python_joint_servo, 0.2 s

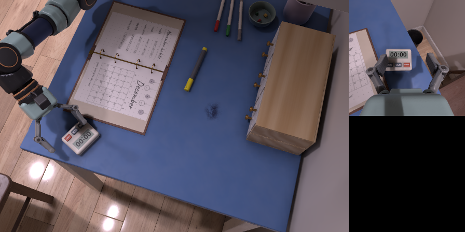R joints 98 -11 122 48 -88 111, 124 -347 52, 69 -38 -61, -40 -91 11, 90. Torso joints 254. Base. Camera 454 -524 922, -10 33 -94, 95 30 0
arm.servo_j([1.715, -0.200, 2.135, 0.836, -1.536, 1.935])
arm.gripper.move(0.090)
torso.move(0.254)
base.move(0.000, 0.000, 0.000)

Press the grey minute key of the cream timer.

arm.servo_j([1.719, -0.189, 2.129, 0.823, -1.539, 1.925])
